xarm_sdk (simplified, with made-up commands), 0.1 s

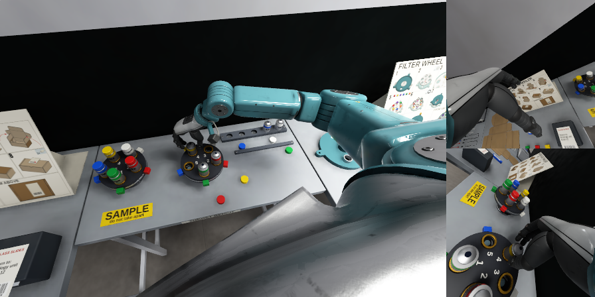R 467 -129 120, 0 -1 -100, 68 73 0, 38, tips 15 20 124, 24 73 126, 6 73 125. L 446 351 529, 0 0 -100, -100 0 0, 96, tips 15 12 123, 21 -106 124, 4 -106 125. Base. Head -31 54. Camera 104 -38 590, 51 -31 -81, -52 -85 0
right.set_servo_cartesian([467.4, -128.9, 120.4, -179.7, 0.6, 136.9])
right.set_gripper_position(337)
right.move_thumb(14.8, 20.1, 124.4)
right.move_index(23.9, 73.3, 125.6)
right.move_middle(5.9, 73.0, 125.5)
left.set_servo_cartesian([445.7, 350.7, 528.7, 179.9, -0.1, -90.0])
left.set_gripper_position(850)
left.move_thumb(15.1, 12.0, 123.1)
left.move_index(21.2, -105.6, 124.2)
left.move_middle(4.1, -106.2, 125.3)
base.move(0.0, 0.0, 0.0)
head.move(-31.3, 53.8)

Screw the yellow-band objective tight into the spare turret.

right.set_servo_cartesian([468.6, -130.6, 121.4, -180.2, 0.1, 160.4])
right.set_gripper_position(345)
right.move_thumb(14.9, 19.4, 124.4)
right.move_index(23.8, 73.6, 125.6)
right.move_middle(6.2, 73.3, 125.5)
left.set_servo_cartesian([445.8, 350.9, 528.5, 179.9, -0.1, -90.0])
base.move(-0.2, -0.1, 0.0)
head.move(-31.1, 53.8)
